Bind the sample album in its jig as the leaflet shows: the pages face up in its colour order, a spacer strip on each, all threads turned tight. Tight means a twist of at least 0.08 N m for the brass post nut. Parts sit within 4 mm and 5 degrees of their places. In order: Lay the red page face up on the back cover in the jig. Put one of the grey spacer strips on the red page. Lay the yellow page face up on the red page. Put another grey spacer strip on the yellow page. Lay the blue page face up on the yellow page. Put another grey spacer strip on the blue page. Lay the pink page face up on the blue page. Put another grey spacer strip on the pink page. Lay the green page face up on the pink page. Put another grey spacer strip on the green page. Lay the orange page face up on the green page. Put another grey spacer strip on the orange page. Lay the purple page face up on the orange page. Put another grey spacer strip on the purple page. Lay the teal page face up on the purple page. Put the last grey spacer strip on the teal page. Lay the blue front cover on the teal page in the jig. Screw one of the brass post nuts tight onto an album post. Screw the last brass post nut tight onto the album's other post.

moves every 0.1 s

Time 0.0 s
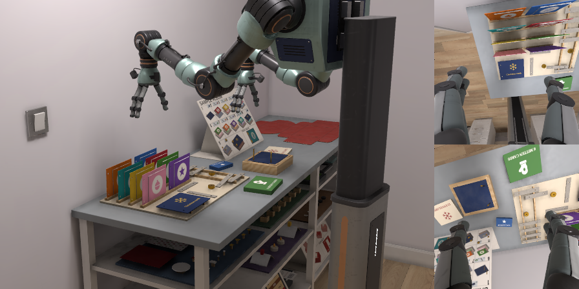C515 R528612806500600500438500421126t500425646i512574647m488574647e587580758 L441599723500600500562500579126t500575645i512426647m488426647e497566672

R501499499 L501499499
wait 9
Rt500498499i500503499m500503499
Rt500490494i500510495m500510495
Rt500481487i500520488m500520488
Rt500477483i500524484m500524484
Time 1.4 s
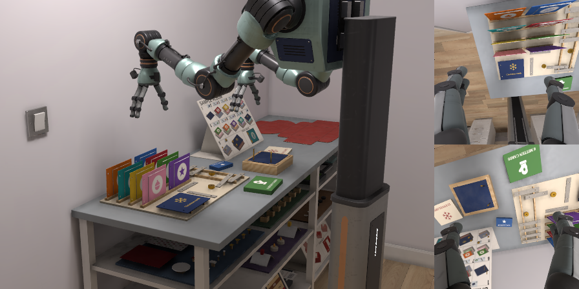C515 R528612806500600500438500421126t500412637i512587640m488587640e587580758 L441599723500600500562500579126t500575645i512426647m488426647e497566672

Rt500482485i500519486m500519486
Rt500490491
Ri500505496m500505496
hold
hold
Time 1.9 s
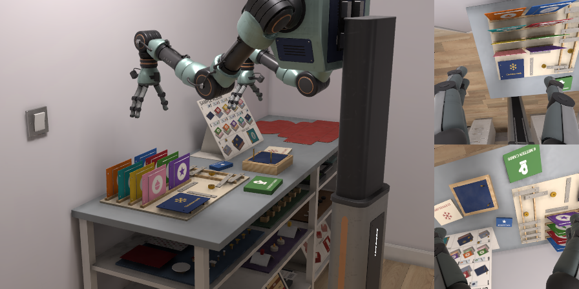C515 R528612806500600500438500421126t500398626i512601629m488601629e587580758 L441599723500600500562500579126t500575645i512426647m488426647e497566672

R500501498 L500501498
R500506498e498507500 L500506498e498506500
R501513499e498515501 L501514498e498514500
R501520499e498520501 L501520499e499520501
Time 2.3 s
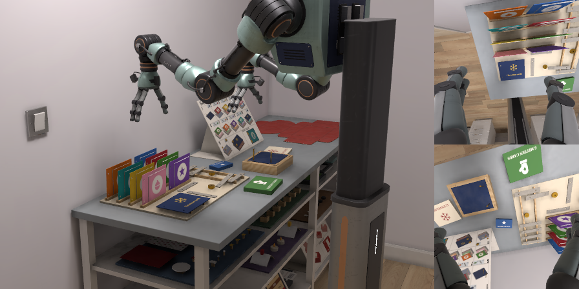C515 R528615806500600500438500421126t500398626i512602629m488602629e587583758 L441602723500600500562500579126t500575645i512426647m488426647e497569672

R500525499e499522499 L501525499e499522500
R500527499e499522499 L501527499e499522499
R501523499e499521500 L501524498e499521500
R501519499e498520500 L500520499e498519500
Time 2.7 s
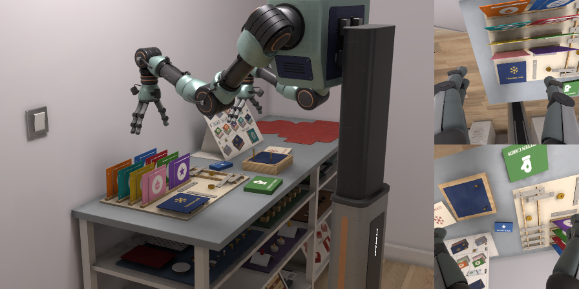C515 R528627806500600500438500421126t500398626i512602629m488602629e587592757 L441614723500600500562500579126t500575645i512426647m488426647e497579672

R501519499e498521500 L500519499e498520501
R500520499e498521500 L501520499e498520501
R500520499e498521500 L501520499e499520500
R500519499e498520500 L501520499e499520500
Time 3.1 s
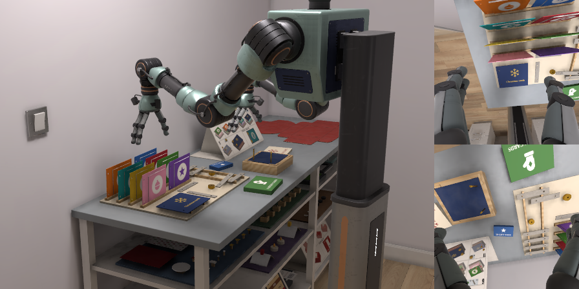C515 R528636806500600500438500421126t500398626i512602629m488602629e587601757 L441623723500600500562500579126t500575645i512426647m488426647e497588672

R501519499e498520501 L500519499e498520500
R501519499e498521501 L501519498e498520500
R501517499e498521501 L501516498e498519501
R500511499e497516502 L501511499e497515501
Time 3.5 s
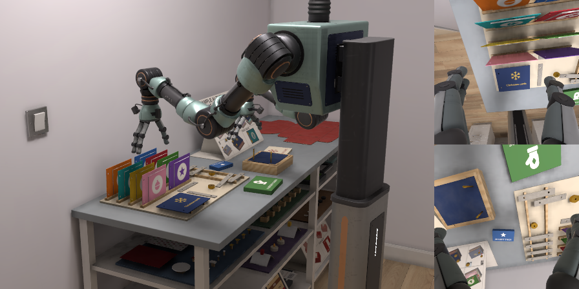C515 R528643806500600500438500421126t500398626i512602629m488602629e587610757 L441630723500600500562500579126t500575645i512426647m488426647e497597672

hold
hold
hold
L501500498
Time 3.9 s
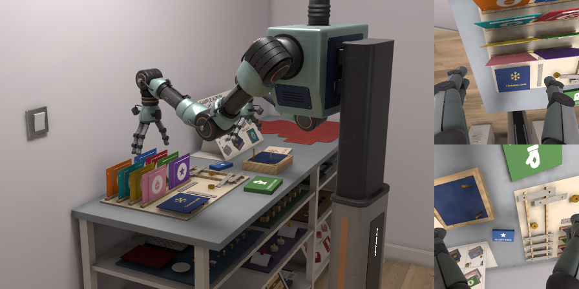C515 R528644806500600500438500421126t500398626i512602629m488602629e586612758 L441631723500600500562500579126t500575645i512426647m488426647e497599672

hold
L498502496500501500500t500494500i500506500m500506500
R501499499 L492506489500503500500t500488500i500512500m500512500
L486512481500506499500t500488500i500512500m500512500
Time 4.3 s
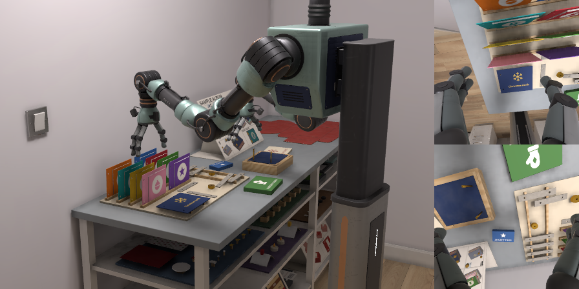C515 R528645806500600500438500421126t500398626i512602629m488602629e586612758 L440632722500600500563500578119t500569646i512433647m488433647e496599671

L479518471500509499500t500490500i500511500m500511500
R500499498 L474522463500512499500t500493500i500511500m500511500
L472523458500512499500t500495500i500511500m500511500
L472522456500512499500t500495500i500511500m500511500
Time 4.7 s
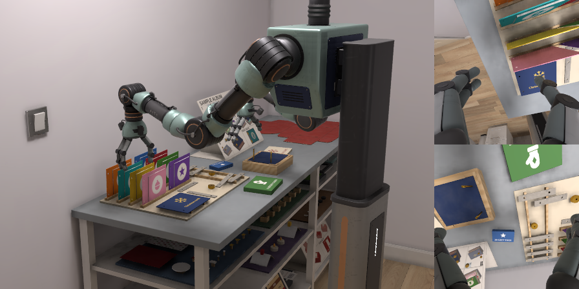C515 R528645806500600500438500421126t500398626i512602629m488602629e586612758 L428642706502600499575499566092t500557646i512448647m488448647e489602660

L473519456500512499500t500494499i500511497m500511497
L473517453500513499500t500492500i500511493m500511493
L475515451500512500500t500492500i500512487m500512487
L475513450500512500500t500491498i500512487m500512487
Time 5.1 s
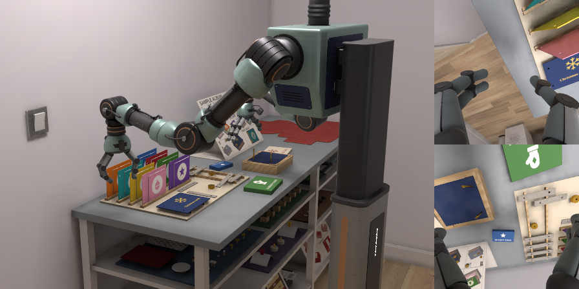C515 R528645806500600500438500421126t500398626i512602629m488602629e586612758 L417649687503600498586498551067t500548646i512465637m488465637e482603647

L476511450500511500500t500491494i500511491m500511491
L478509450501511500500t500491491i500510496m500510496
L479507448501511501500t500490487i500509499m500509499
L479504448501511501500t500489489i500512499m500512499
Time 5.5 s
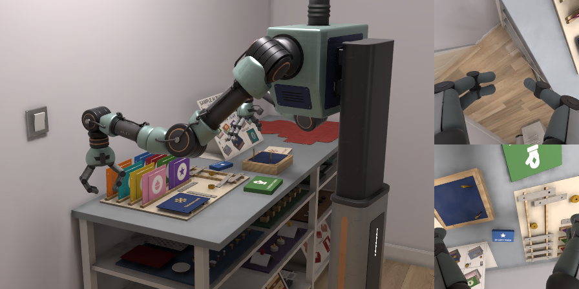C515 R528645806500600500438500421126t500398626i512602629m488602629e586612758 L408653669503600499592498539044t500537636i512475631m488475631e477602632

L480501447500510501500t500491493i500505500m500505500
L481499447500510502500t500493498i500505500m500505500
L482497448501510502500t500495500i500504500m500504500
L483494447501510502500t500495500
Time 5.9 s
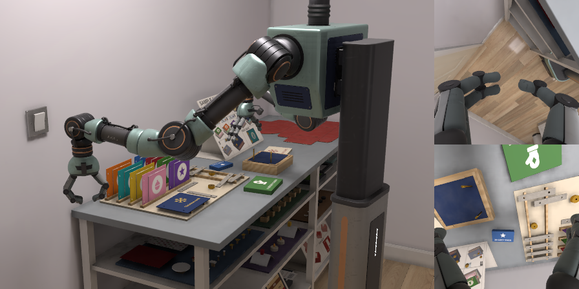C515 R528645806500600500438500421126t500398626i512602629m488602629e586612758 L399653647501600499597499524027t500527630i512483631m488483631e473599618

L485491451500509502500t500493500i500502500m500502500
L487491456500509503500t500494500
L491492467500507502500t500494500
L495494478500504502500t500500499
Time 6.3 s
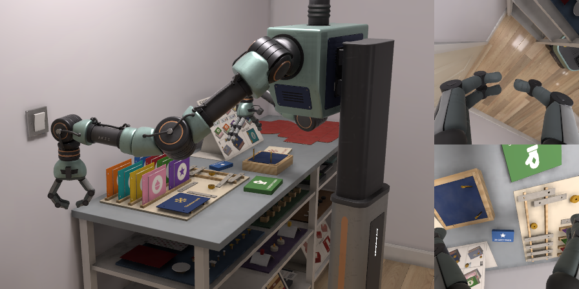C515 R528644806500600500438500421126t500398626i512602629m488602629e586612758 L393650628498600500599502512017t500519630i512485631m488485631e471594607

L498496490t500497498i500503499m500503499
Lt500499500i500501500m500501500
Lt500496499i500503499m500503499
Lt500498501i500499500m500499500
